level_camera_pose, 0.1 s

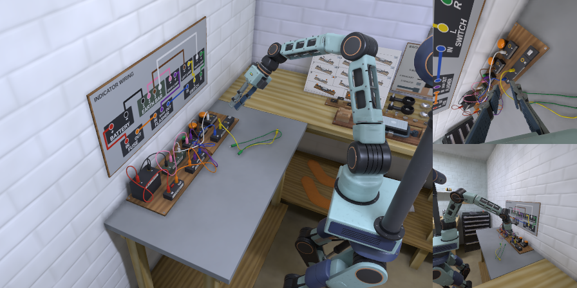R 87 834 1299, -59 79 -13, 67 58 47, 28. Base. Camera 1009, 0 63 77, 100 0 0
R522708575441579487567558547028 B500500500

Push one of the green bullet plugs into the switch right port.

R523710572442580485574560532028
